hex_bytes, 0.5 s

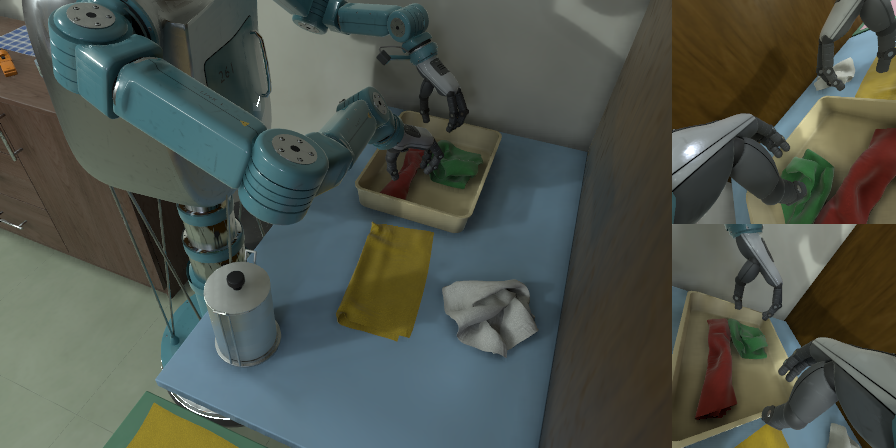R 149 647 822, 6 99 14, 94 -10 33, 50, tips 15 14 124, 21 79 125, 4 80 125. L 230 645 994, 5 99 -12, -74 11 66, 49, tips 15 -15 124, 22 -79 126, 4 -79 125. Base. Camera 1582, 0 70 72, 100 0 0

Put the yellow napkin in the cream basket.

65E5F57FD8D17995C16878047E18008018208007FF81F800ABC66887A7C57F3AC76937FD8258007FB7E48007FF7D7800800800800
